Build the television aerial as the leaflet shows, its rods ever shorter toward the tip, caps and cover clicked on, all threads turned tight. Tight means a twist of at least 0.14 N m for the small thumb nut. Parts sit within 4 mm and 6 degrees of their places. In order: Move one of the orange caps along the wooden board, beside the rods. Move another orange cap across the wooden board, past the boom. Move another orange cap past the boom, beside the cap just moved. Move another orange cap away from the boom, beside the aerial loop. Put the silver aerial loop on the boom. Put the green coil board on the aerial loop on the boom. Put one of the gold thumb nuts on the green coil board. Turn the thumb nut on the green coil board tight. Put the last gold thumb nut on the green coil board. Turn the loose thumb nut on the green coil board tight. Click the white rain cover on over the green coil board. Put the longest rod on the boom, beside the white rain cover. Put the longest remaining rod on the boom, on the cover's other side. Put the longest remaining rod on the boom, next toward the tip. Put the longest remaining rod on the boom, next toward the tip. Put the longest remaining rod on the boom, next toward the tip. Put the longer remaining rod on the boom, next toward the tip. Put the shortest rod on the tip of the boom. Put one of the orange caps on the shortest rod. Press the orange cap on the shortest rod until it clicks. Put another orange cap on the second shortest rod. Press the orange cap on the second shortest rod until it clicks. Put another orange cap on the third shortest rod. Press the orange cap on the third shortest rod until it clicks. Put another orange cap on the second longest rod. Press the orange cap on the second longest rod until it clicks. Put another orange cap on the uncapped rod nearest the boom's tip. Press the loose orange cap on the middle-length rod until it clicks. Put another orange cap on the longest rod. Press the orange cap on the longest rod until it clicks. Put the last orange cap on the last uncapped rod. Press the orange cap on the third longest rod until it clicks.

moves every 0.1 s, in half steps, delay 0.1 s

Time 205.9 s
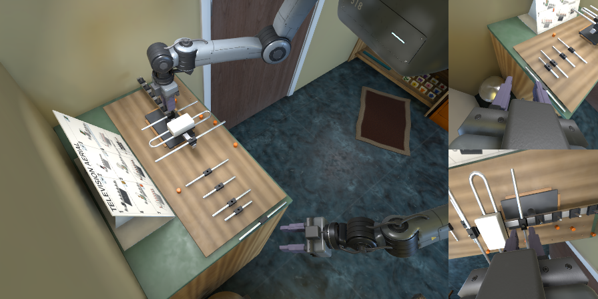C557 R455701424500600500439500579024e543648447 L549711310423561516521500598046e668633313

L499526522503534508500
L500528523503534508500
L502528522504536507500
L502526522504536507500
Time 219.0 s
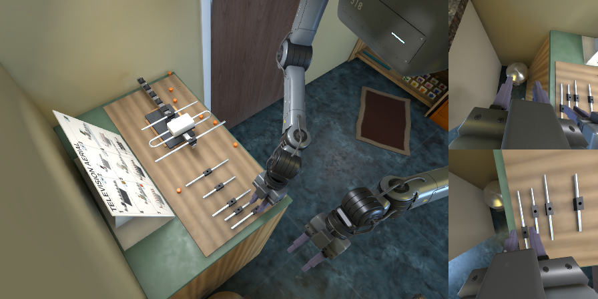C557 R534725339472593478438500579027e559650437 L553692291447577463443500582044e669639336

hold
hold
R500512500
R500526500
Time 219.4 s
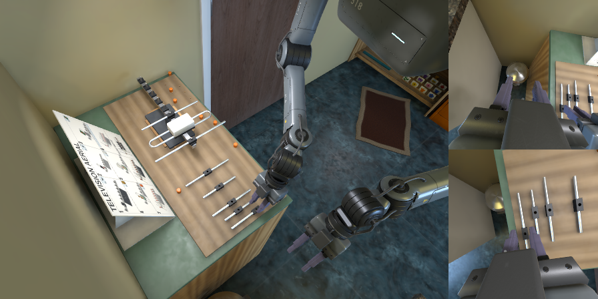C557 R534726339471593477439500579027e559650437 L553692291447577463443500582044e669639336

R500536500
R500542500
R500536500
R500526500
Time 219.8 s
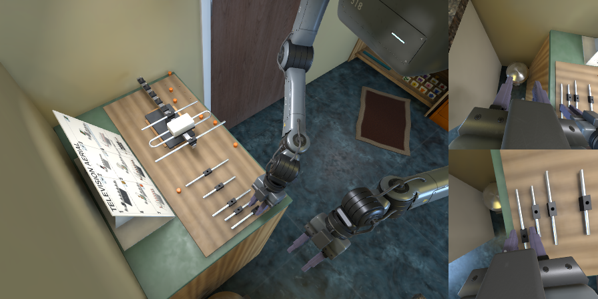C557 R534734339471593477439500579027e561650434 L553692291447577463443500582044e669639336

R500514500
hold
R500500500
R500500500498500501473
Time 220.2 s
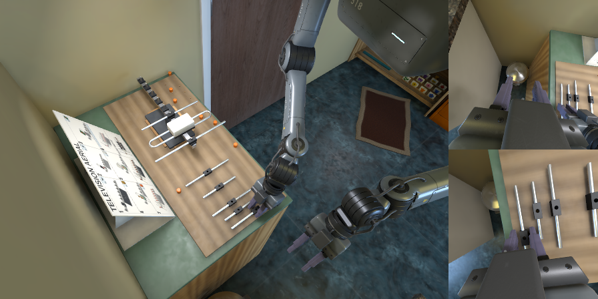C557 R534736339471593477439500579027e561650433 L553692291447577463443500582044e669639336

hold
R500502500
hold
hold
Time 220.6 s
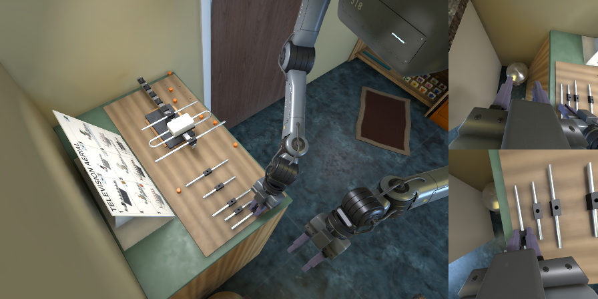C557 R534737339470593477439500579015e561650433 L553692291447577463443500582044e669639336

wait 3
R500484500
R498464501
R491436508
R481416519
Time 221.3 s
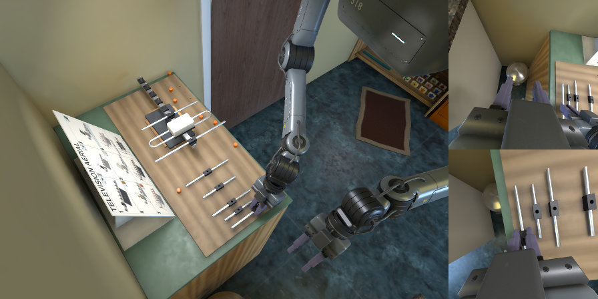C557 R533731339470593477439500579015e560651437 L553692291447577463443500582044e669639336

R467412534
R453422550
R440440563
R433454570
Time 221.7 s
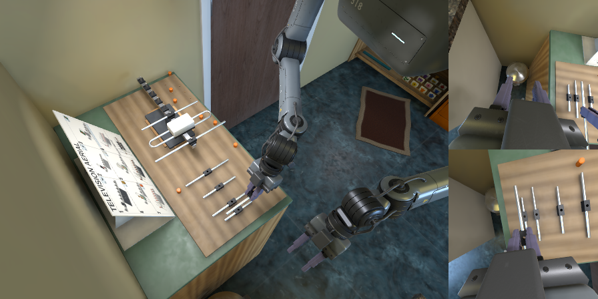C557 R525713348470593476438501579015e555652451 L553692291447577463443500582044e669639336

R429468575
R428478578
R428482578
R425482577
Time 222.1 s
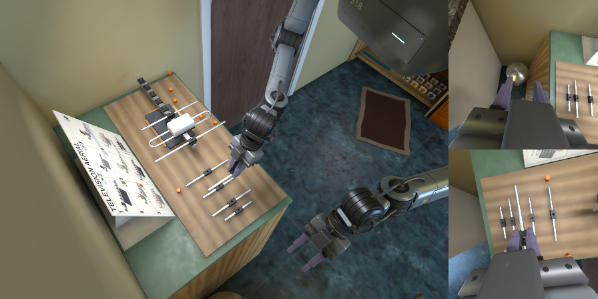C557 R510706365471593477438500579015e560652462 L553692291447577463443500582044e669639336

R425484577
R427484576
R427484576
R425484577
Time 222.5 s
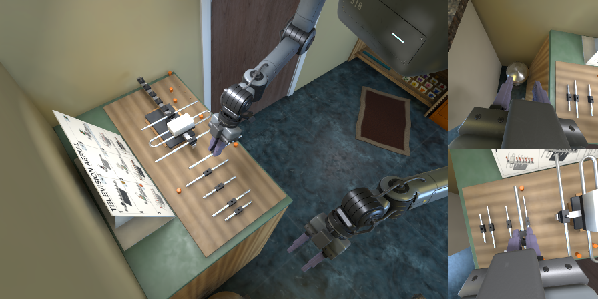C557 R495703380471593476438500579015e568652464 L553692291447577463443500582044e669639336

R424484578
R425482580
R426482579
R426484579
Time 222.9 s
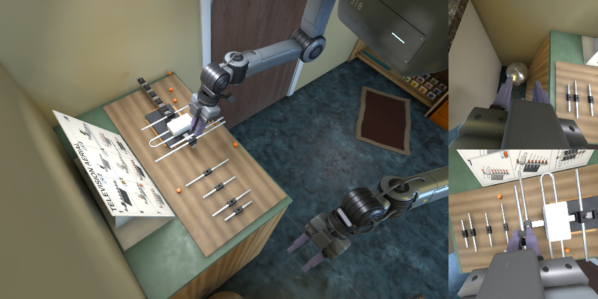C557 R477699399471593476438501579015e573653451 L553692291447577463443500582044e669639336

R425484580
R426486579
R426490579
R428500578
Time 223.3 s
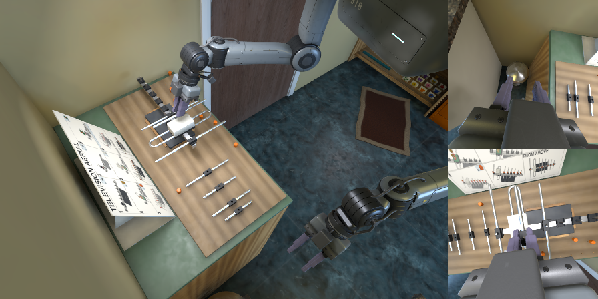C557 R463696414471593476438501579015e566652442 L553692291447577463443500582044e669639336

R432518573
R442532562
R466538540
R489536516
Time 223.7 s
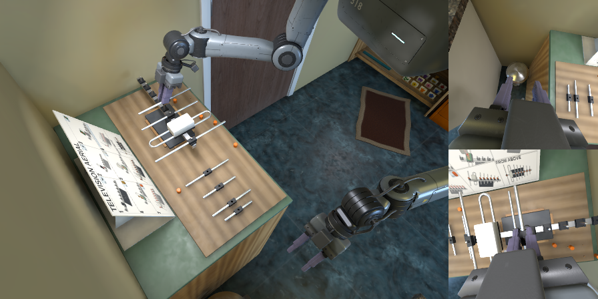C557 R447700431471593476438501579015e551650444 L553692291447577463443500582044e669639336

R499522503
R500506500
hold
hold
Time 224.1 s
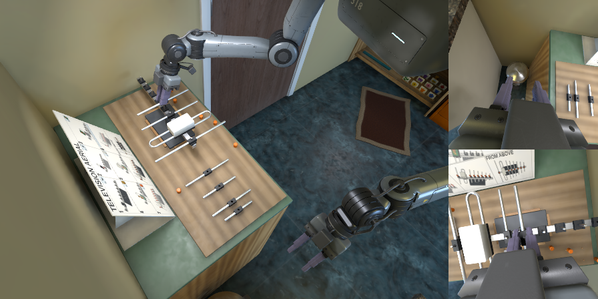C557 R446704432470593477439500579015e551650446 L553692291447577463443500582044e669639336

R500506500
R499512498
R499514498
R500516500
